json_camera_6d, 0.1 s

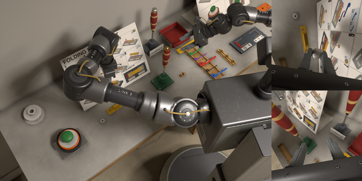R 234 -231 1467, -76 34 56, -1 -86 51, 55. L -130 -58 1402, -1 51 86, -33 -81 48, 26. Camera 1359, 0 -51 -86
{"right": {"position": [0.234, -0.231, 1.467], "rotation": [-0.653, -0.383, -0.653, -0.008, -0.859, 0.512], "gripper": 0.055}, "left": {"position": [-0.130, -0.058, 1.402], "rotation": [-0.943, 0.280, -0.182, -0.334, -0.810, 0.482], "gripper": 0.026}}

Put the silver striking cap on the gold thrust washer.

{"right": {"position": [0.234, -0.231, 1.468], "rotation": [-0.653, -0.384, -0.653, -0.007, -0.859, 0.512], "gripper": 0.055}, "left": {"position": [-0.095, -0.086, 1.396], "rotation": [-0.879, 0.406, -0.250, -0.477, -0.755, 0.450], "gripper": 0.001}}
